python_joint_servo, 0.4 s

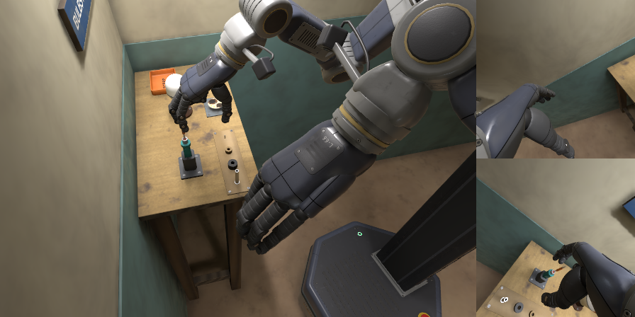R joints 60 36 -52 106 22 -88 16, 505 -327 189, 1 0 -100, 98 -20 1, 68, tips 15 6 124, 23 89 126, 6 90 125, -10 40 66, -22 39 59. L joints 6 82 -78 93 45 -98 79, 492 -50 274, 0 0 -100, -100 0 0, 96, tips 15 12 123, 21 -106 124, 4 -106 125, -13 -107 122, -28 -104 102. Torso joints 691. Base. Camera 628 101 619, -26 -57 -78, -91 42 0
right.servo_j([1.040, 0.631, -0.916, 1.850, 0.391, -1.544, 0.286])
right.gripper.move(0.068)
right.move_thumb(0.015, 0.006, 0.124)
right.move_index(0.023, 0.089, 0.126)
right.move_middle(0.006, 0.090, 0.125)
right.move_ring(-0.010, 0.040, 0.066)
right.move_little(-0.022, 0.039, 0.059)
left.servo_j([0.098, 1.426, -1.354, 1.625, 0.784, -1.704, 1.377])
left.gripper.move(0.096)
left.move_thumb(0.015, 0.012, 0.123)
left.move_index(0.021, -0.106, 0.124)
left.move_middle(0.004, -0.106, 0.125)
left.move_ring(-0.013, -0.107, 0.122)
left.move_little(-0.028, -0.104, 0.102)
torso.move(0.691)
base.move(0.000, 0.000, 0.000)

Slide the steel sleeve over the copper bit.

right.servo_j([1.201, 0.284, -1.110, 1.945, 0.143, -1.424, 0.207])
right.gripper.move(0.033)
right.move_thumb(0.015, 0.025, 0.124)
right.move_index(0.023, 0.069, 0.126)
right.move_middle(0.006, 0.070, 0.125)
right.move_little(-0.022, 0.039, 0.060)
left.servo_j([0.098, 1.425, -1.355, 1.624, 0.783, -1.702, 1.376])
